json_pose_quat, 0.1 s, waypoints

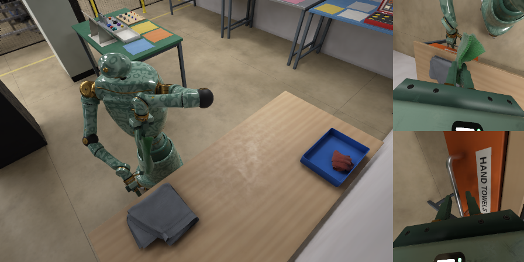R 504 92 701, 47 53 -71, 46 54 70, 33. L 348 152 1119, 23 -18 -96, -72 63 -30, 10. Base. Camera 1016 603 1975, -64 -15 -75, -15 99 -6
{"right": {"position": [0.504, 0.092, 0.701], "rotation": [0.138, 0.322, 0.867, 0.356], "gripper": 0.033}, "left": {"position": [0.348, 0.152, 1.119], "rotation": [0.068, -0.408, 0.901, -0.133], "gripper": 0.010}, "base": [0.000, 0.000, 0.000]}

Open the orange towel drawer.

{"right": {"gripper": 0.021}, "left": {"position": [0.349, 0.152, 1.119], "rotation": [0.068, -0.409, 0.900, -0.133], "gripper": 0.005}}
